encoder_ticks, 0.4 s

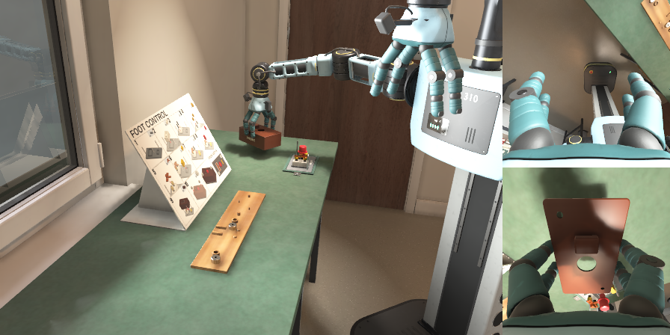R joints 84 100 -97 60 -83 79 -55, 260 -729 90, 0 0 -100, -97 -25 0, 81, tips 19 -48 131, 19 49 132, -19 49 132, -19 -48 132. L joints 150 25 -127 70 -40 104 -57, 468 186 452, 0 0 -100, 0 -100 0, 112, tips 19 66 131, 19 -66 131, -19 -66 131, -19 66 131. Torso joints 576. Base. Camera 1004 686 617, -41 -82 -39, -90 44 2
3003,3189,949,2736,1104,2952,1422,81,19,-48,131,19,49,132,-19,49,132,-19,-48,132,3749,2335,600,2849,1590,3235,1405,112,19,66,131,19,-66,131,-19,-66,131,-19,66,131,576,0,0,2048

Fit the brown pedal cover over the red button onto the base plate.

3013,3245,1033,2825,1055,3031,1342,66,19,-20,129,19,7,125,-19,6,125,-19,-6,125,3750,2336,600,2849,1590,3235,1405,112,19,66,131,19,-66,131,-19,-66,131,-19,66,131,576,0,0,2048
